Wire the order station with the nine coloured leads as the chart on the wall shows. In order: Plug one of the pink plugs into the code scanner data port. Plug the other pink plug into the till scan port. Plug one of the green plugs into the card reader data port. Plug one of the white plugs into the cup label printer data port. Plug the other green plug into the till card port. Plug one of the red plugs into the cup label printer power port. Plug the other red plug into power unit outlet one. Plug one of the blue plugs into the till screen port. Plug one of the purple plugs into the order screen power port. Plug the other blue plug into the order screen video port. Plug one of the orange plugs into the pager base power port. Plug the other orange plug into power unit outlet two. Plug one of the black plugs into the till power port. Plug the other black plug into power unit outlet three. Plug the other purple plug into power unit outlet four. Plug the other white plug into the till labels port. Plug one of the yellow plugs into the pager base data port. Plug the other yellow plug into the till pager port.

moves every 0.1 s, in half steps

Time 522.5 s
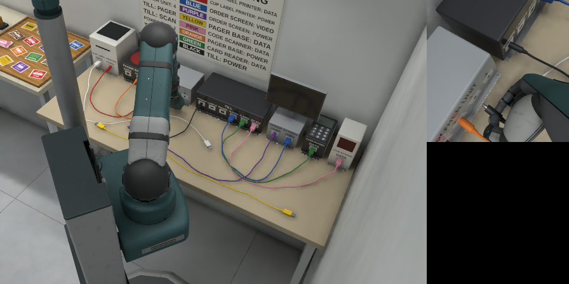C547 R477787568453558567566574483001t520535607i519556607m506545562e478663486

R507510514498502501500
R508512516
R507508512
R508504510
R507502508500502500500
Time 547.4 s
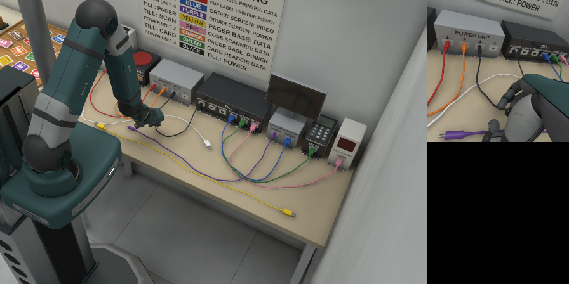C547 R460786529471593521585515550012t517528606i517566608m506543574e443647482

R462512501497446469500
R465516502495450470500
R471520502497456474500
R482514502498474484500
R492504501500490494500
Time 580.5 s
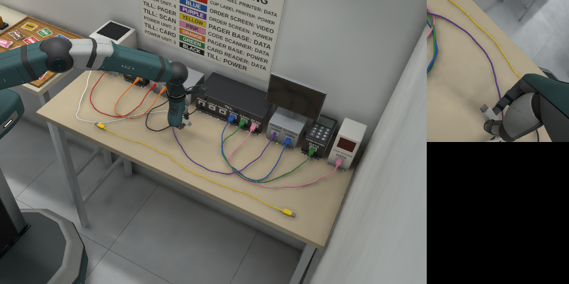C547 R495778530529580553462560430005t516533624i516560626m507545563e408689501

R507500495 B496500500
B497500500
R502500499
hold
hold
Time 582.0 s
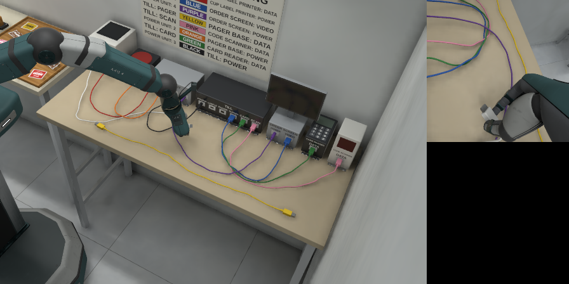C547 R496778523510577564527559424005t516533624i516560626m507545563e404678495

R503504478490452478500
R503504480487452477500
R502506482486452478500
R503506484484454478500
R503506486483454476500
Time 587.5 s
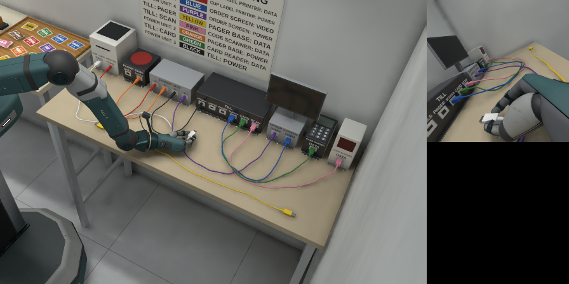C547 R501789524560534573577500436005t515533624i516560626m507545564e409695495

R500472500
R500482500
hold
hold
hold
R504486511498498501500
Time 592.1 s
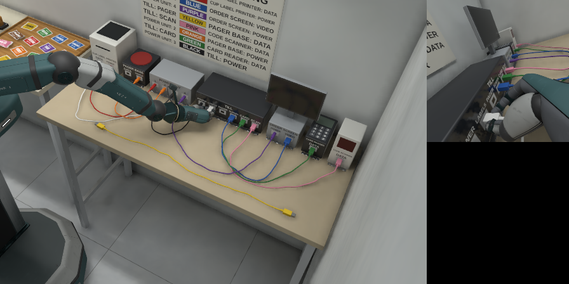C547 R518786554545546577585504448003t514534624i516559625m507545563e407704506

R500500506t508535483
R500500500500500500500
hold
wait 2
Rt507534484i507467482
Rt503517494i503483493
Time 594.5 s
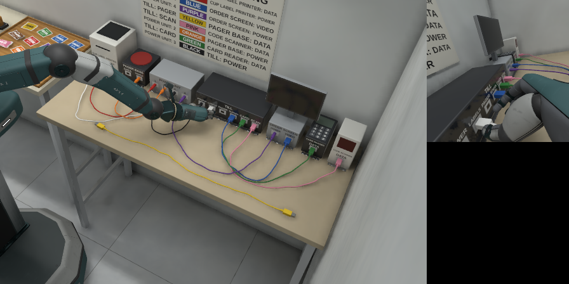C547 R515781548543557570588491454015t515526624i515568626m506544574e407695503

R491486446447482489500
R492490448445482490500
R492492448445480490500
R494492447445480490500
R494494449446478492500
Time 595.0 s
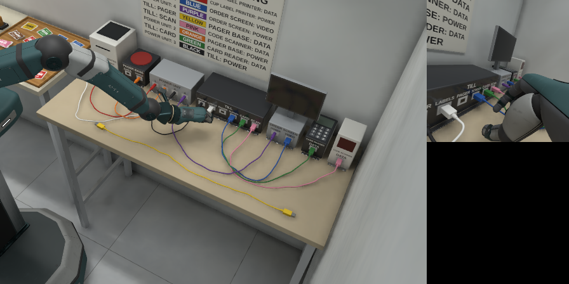C547 R513779532540582541592465481015t515526624i515568626m506544574e406685498

R492494448445478494500
R492496448445478494500
R492494448447476494500
R492496448447476494500
R492496448447476494500
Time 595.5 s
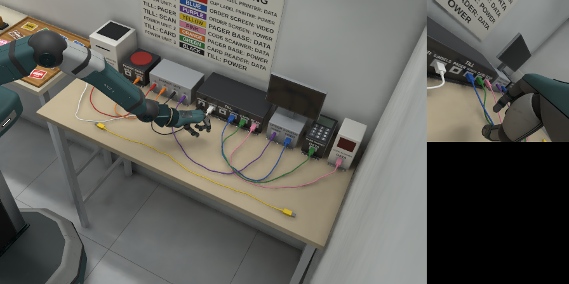C547 R511778517541591505589459521015t515526624i515568626m506544574e405678493

R491498446447476496500
R491498446445476496500
R491498446446474498500
R491500446446474498500
R492500443448474497500
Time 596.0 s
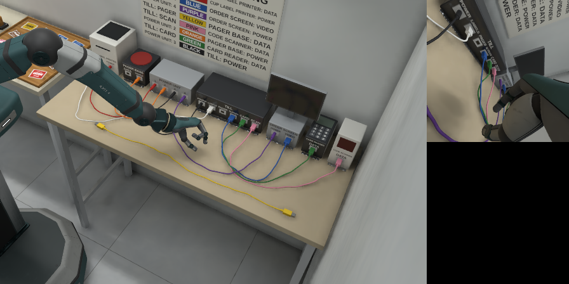C547 R509778501547583471578477558015t515526624i515568626m506544574e404674489

R491502446448474497500
R490502448451474499500
R494502460466482500500
R497500480485492501500
hold
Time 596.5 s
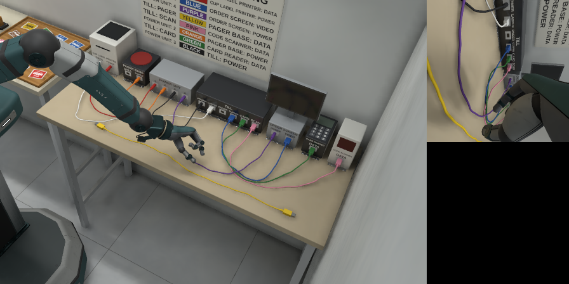C547 R507778490555569453565500576015t515526624i515568626m506544574e403672485

hold
R501500497
R501500497500500500500 B497500501
B490500501
B481500500
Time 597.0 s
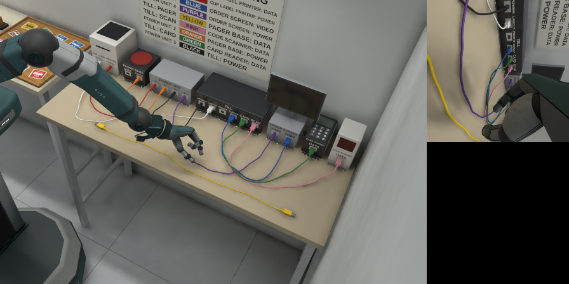C547 R506778490554569453565500576015t515526624i515568626m506544574e402672486

B471500499
B461500499
B453500499
B446500499
B441500499
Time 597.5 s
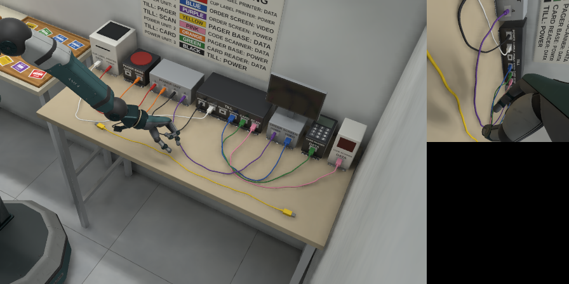C547 R484778502554569453566500576015t515526624i515568626m506544574e382672496

B436500499
B433500499
B431500499
B431500499
B432500498
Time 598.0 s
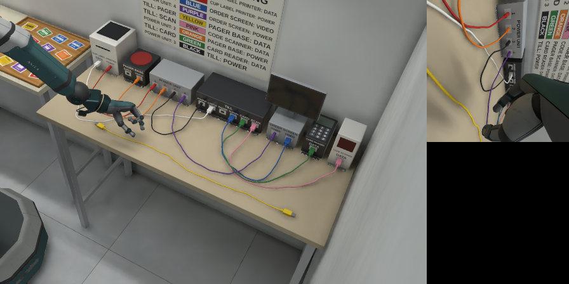C547 R451778518554569452566500575015t515526624i515568626m506544574e351672513

B435500498
B440500499
B445500499
B452500499
B459500499
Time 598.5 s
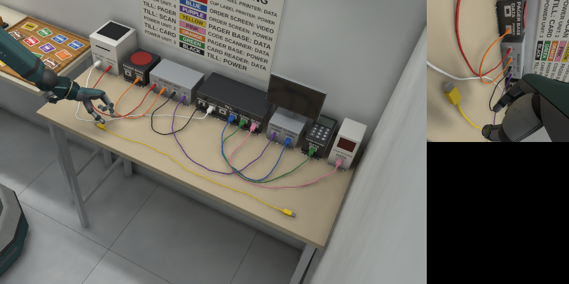C547 R425777532554569452566500575015t515526624i515568626m506544574e323672527

B468500500
B478500500
B488500500
hold
hold
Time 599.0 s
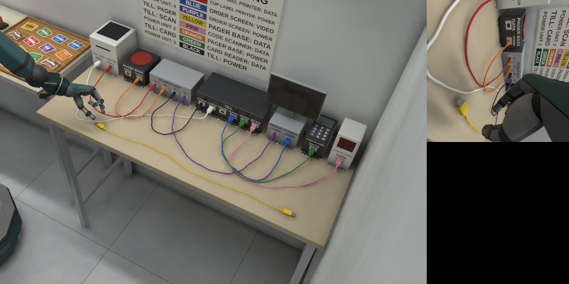C547 R418778536554569452566500575015t515526624i515568626m506544574e314672532

hold
hold
hold
hold
R509512495499500498500t500499500i500501500
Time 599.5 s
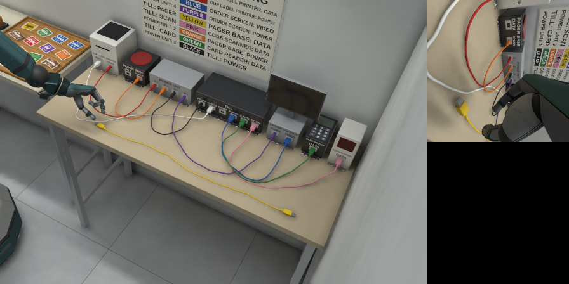C547 R418778536554569452566500575015t515526624i515568626m506544574e314672532

R516524490497500497500
R517534488497500497500
R513536489
R506524494499500498500
hold
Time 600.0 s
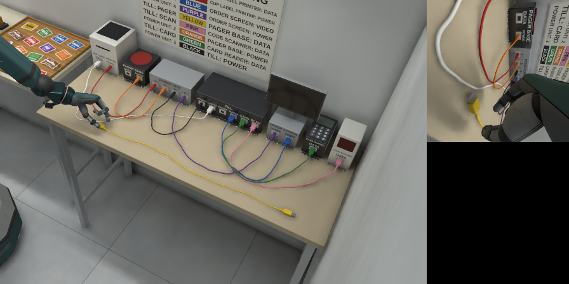C547 R421785533555567451566500575016t515525624i515569626m506544574e317680531

R500500500
hold
R499502503
R487508511500498500500
R476518517500496500500
R481526513
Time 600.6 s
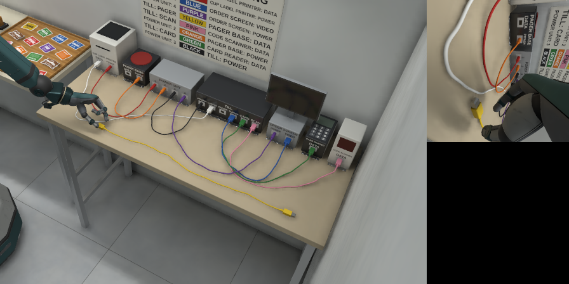C547 R419787535556567451565500576016t515525624i515569626m506544574e317680532

R492530507
R499526503
R500518500
R498510501
hold
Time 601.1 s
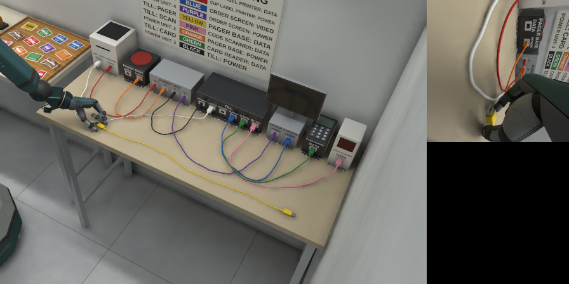C547 R418793536557567452565500576017t515525624i515569626m506544574e319684533

hold
R500502500
Rt500505500i500494500
hold
Rt500505500
Rt501505500i501493500
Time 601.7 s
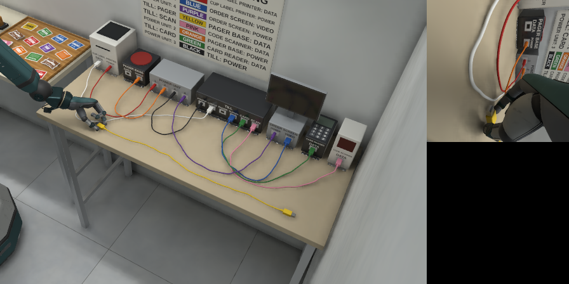C547 R418793536557567452565500576010t514529624i515564626m506544574e319684533

Rt501504500i501493500
Rt501504500i501493500
Rt501500500
Rt500505499i501492498m500500499
Rt501509497i502488496m500500497
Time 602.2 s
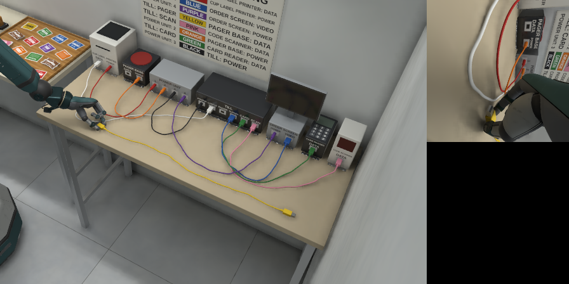C547 R418793536557567452565500576006t515531625i515561627m506544574e319684533

Rt501513496i502486495
R499502498m500500497
R499498498t501513496i502486495m500500497
R499492498m500500497
R499484498t501511497i502488496m500500497
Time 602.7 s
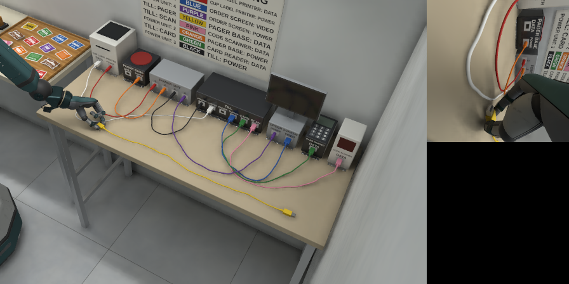C547 R418792536556567452565500576004t515532624i516559626m506544569e318684533

R500478500t500507498i501492497m500500497
R500472500t500506499i501493498m500500497
R500472500m500500497
R500482500m500500499
Rt501508498
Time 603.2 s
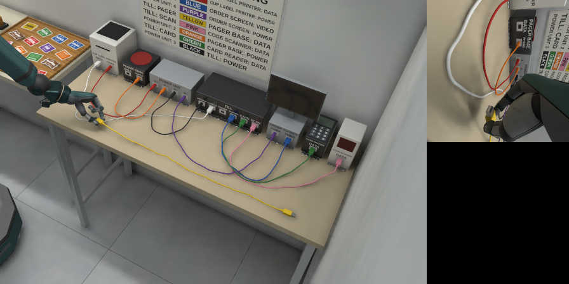C547 R418786536556567452565500576006t515532625i516559626m506544565e317679533

hold
hold
R499500498
R501498508
R503494526503498501500
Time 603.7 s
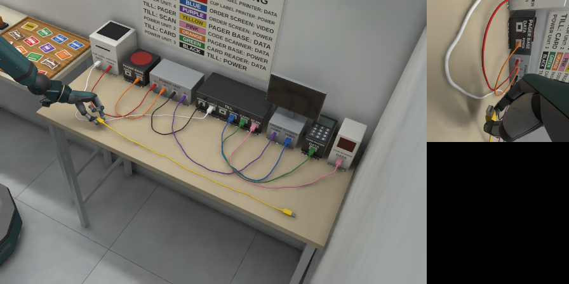C547 R418786537557567452565500576005t515532625i515560626m506544566e317679533

R506488545504496505500
R508482559506496506500
R508480574509496507500
R505480590510494511500
R495482598514498516500
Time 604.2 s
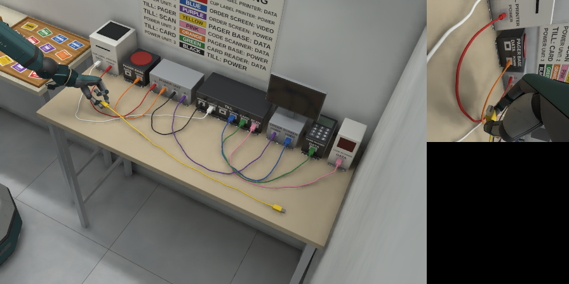C547 R420782557553575460562499579005t515532625i515560626m506544566e315678540

R477488595516502522500
R469498586516504522500
R476506575516506520500
R482520555512506515500
R486530533506504511500
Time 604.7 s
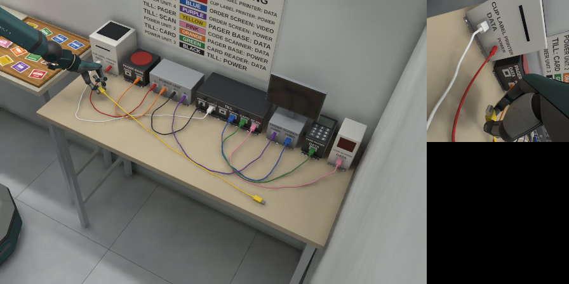C547 R414783575538587468565499576005t515532625i515560626m506544566e314678548

R489528517
R494514506503500501500
hold
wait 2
R500500500
Rt501506498i501493498
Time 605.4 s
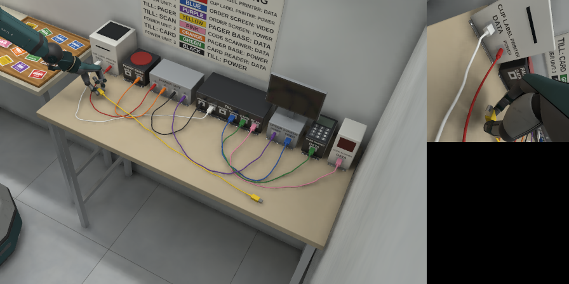C547 R412787577536588469565500576005t515532625i515560626m506544566e314680550

R500508500t501505499i501494499m500500501
R500518500
R500522500t500505499i501494498m500500502
R500516500
R500512500500500500500
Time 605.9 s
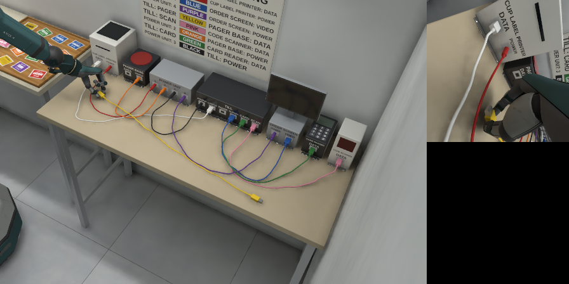C547 R412791577536588469565500576006t515532625i516560626m506544567e315683550

R499510498
R499508498
hold
hold
R502502499510514511500
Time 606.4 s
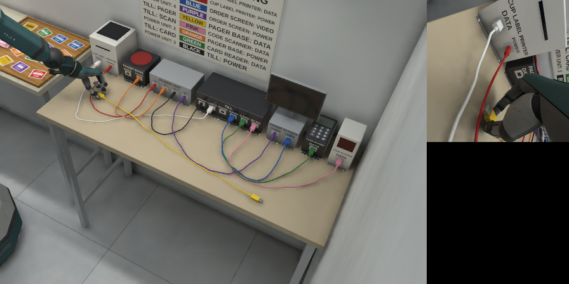C547 R412792577536588469565500576006t515532625i516559626m507544568e315684550

R506500498520528520500
R505500496523534523500
R505500496525536521500
R505502496526538518500
R504502494524538515500
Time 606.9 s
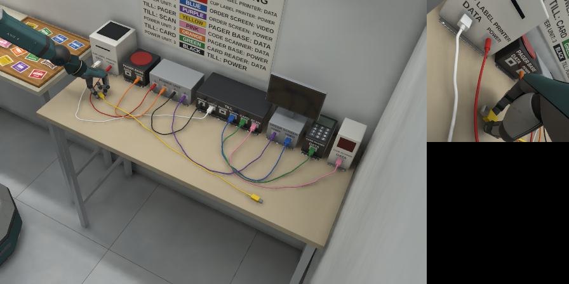C547 R413792577511598482585500552006t515531625i516559626m507544568e317687549

R502502495526538512500
R502502495527540511500
R502502493527540509500
R502502493526540508500
R499502492527540505500t502506498
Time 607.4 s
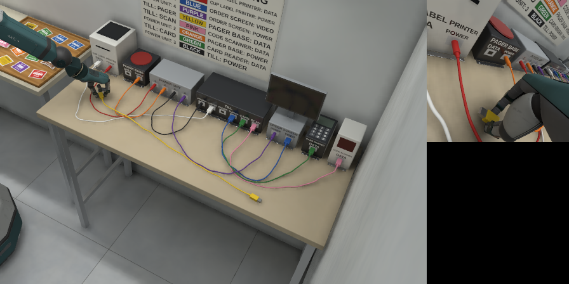C547 R413792577500600503598500522006t514531625i516559626m507544568e317687547

R499502492529538502500
R498502494530538500500
R498504494532538499500
R496504495531536497500
R495504493532534495500
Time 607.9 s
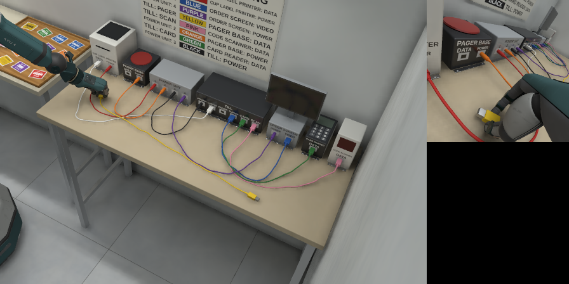C547 R413792576504595530599500486005t515532624i516559626m507544568e317685545

R495506493533534492500
R496506495535532490500
R497508497535530485500
R499508498536528483500
R501508497538524482500
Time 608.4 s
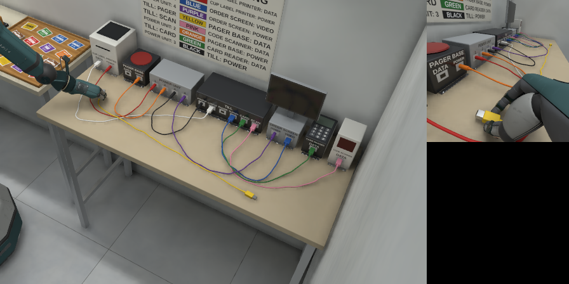C547 R412792576526580554591500458005t515532624i516560626m507544568e317685545

R502510499537522480500
R502510499538518476500
R503510501537516474500
R503510501539514473500
R503510501535510474500
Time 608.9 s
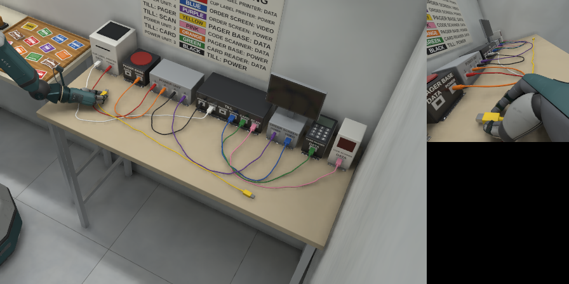C547 R414793577553546571580500441005t516532624i516560626m507544568e319696545

R501506502524506483500
hold
R500500500501500497500
hold
hold
